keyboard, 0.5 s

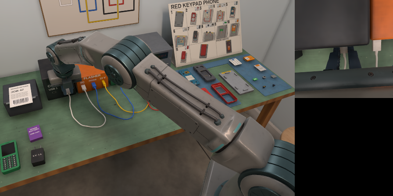R -286 668 739, -11 97 23, 91 0 41, 15. Base. Camera 718, 4 68 73, 100 -5 0

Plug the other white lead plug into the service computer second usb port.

> w1 z13 B 0 0 0.1
